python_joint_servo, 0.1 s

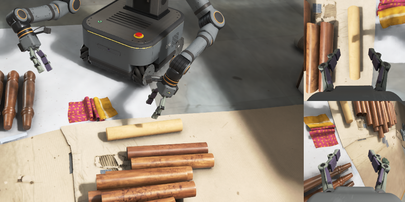R joints 37 -4 67 40 -90 65, 628 -26 270, 15 69 -71, 80 34 50, 82. L joints -5 50 91 68 -68 -48, 469 393 151, 30 -30 -91, -71 -71 1, 82. Torso joints 72. Camera 1545 968 1182, -68 -37 -63, -51 86 6
right.servo_j([0.654, -0.072, 1.167, 0.695, -1.579, 1.133])
right.gripper.move(0.082)
left.servo_j([-0.090, 0.868, 1.594, 1.188, -1.195, -0.840])
left.gripper.move(0.082)
torso.move(0.072)

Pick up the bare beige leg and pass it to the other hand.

right.servo_j([0.655, -0.072, 1.160, 0.695, -1.574, 1.129])
left.servo_j([-0.090, 0.865, 1.591, 1.186, -1.194, -0.844])
torso.move(0.047)
